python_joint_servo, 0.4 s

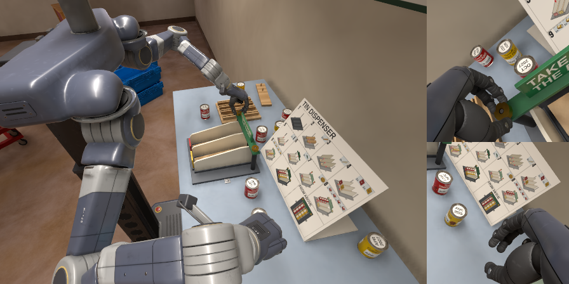R joints 104 58 -59 103 88 -96 -39, 334 -440 242, 0 0 -100, 86 50 0, 21, tips 15 29 124, 24 65 126, 7 65 126, -10 40 66, -22 39 60. L joints 54 81 -106 114 39 -65 72, 470 172 143, -1 1 -100, -100 3 1, 16, tips 18 -31 124, 25 -65 125, 4 -60 124, -10 -43 56, -22 -42 51. Torso joints 672. Base. Camera 247 -596 720, 9 71 -69, 98 -17 -5
right.servo_j([1.808, 1.018, -1.025, 1.805, 1.529, -1.681, -0.677])
right.gripper.move(0.021)
right.move_thumb(0.015, 0.029, 0.124)
right.move_index(0.024, 0.065, 0.126)
right.move_middle(0.007, 0.065, 0.126)
right.move_ring(-0.010, 0.040, 0.066)
right.move_little(-0.022, 0.039, 0.060)
left.servo_j([0.948, 1.409, -1.849, 1.993, 0.687, -1.126, 1.253])
left.gripper.move(0.016)
left.move_thumb(0.018, -0.031, 0.124)
left.move_index(0.025, -0.065, 0.125)
left.move_middle(0.004, -0.060, 0.124)
left.move_ring(-0.010, -0.043, 0.056)
left.move_little(-0.022, -0.042, 0.051)
torso.move(0.672)
base.move(0.000, 0.000, 0.000)

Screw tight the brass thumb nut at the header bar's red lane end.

right.move_ring(-0.010, 0.040, 0.065)
right.move_little(-0.021, 0.039, 0.059)
left.servo_j([0.946, 1.410, -1.849, 1.988, 0.692, -1.113, 1.240])
left.move_thumb(0.018, -0.030, 0.124)
left.move_index(0.025, -0.067, 0.125)
left.move_middle(0.005, -0.062, 0.124)
left.move_ring(-0.010, -0.044, 0.055)
